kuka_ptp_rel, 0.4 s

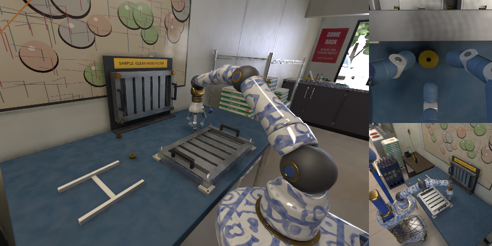R joints 33 55 15 54 -15 76 -79, 593 -268 908, -7 0 -100, 50 87 -4, 40, tips 0 -28 147, 24 14 147, -24 14 147. Torso joints 502. Base. Camera 73 455 1301, 59 -70 -39, -74 -66 7

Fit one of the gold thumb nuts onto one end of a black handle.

PTP_REL {A1 -0.03, A2 0.53, A3 -0.07, A4 -0.09, A5 -0.06, A6 -0.44, A7 0.00}
GRIP(40.0)
